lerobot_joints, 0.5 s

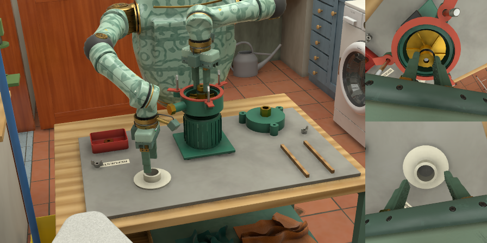R joints 101 25 -108 52 -105 91 -69, 646 -257 75, 0 1 -100, 92 -39 0, 70. L joints 115 0 -95 76 141 -108 58, 490 -56 224, 0 0 -100, 78 62 0, 27. Torso joints 274. Base. Camera 1910 -435 836, -87 19 -45, 24 97 -4
{"right_j1.pos": 100.7, "right_j2.pos": 25.5, "right_j3.pos": -108.1, "right_j4.pos": 51.9, "right_j5.pos": -104.7, "right_j6.pos": 90.6, "right_j7.pos": -69.0, "right_grip.pos": 63, "left_j1.pos": 115.2, "left_j2.pos": 0.2, "left_j3.pos": -95.2, "left_j4.pos": 75.6, "left_j5.pos": 140.6, "left_j6.pos": -108.2, "left_j7.pos": 57.7, "left_grip.pos": 25, "t1.pos": 274.0, "forward.pos": 0.0, "left.pos": 0.0, "turn_left.pos": 0.0}

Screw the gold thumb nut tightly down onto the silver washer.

{"right_j1.pos": 100.7, "right_j2.pos": 25.4, "right_j3.pos": -108.1, "right_j4.pos": 51.9, "right_j5.pos": -104.8, "right_j6.pos": 90.6, "right_j7.pos": -68.9, "right_grip.pos": 63, "left_j1.pos": 104.5, "left_j2.pos": 0.4, "left_j3.pos": -80.7, "left_j4.pos": 76.2, "left_j5.pos": 135.5, "left_j6.pos": -124.1, "left_j7.pos": -0.6, "left_grip.pos": 0, "t1.pos": 274.1, "forward.pos": 0.0, "left.pos": 0.1, "turn_left.pos": 0.0}
